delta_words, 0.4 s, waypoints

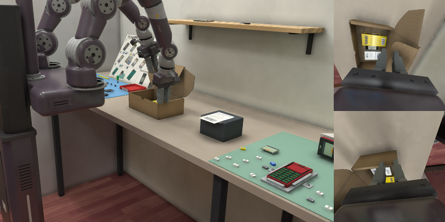R -7 368 1317, -8 97 21, -78 7 -62, 24. L -55 273 1506, 23 96 18, 74 -29 60, 20. Base. Camera 1306, 1 30 95, 100 -2 0

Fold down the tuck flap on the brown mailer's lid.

R right 0 tipaway 0 L left 17 up 43 near 14 tipnear 2 tipleft 3 B500500500
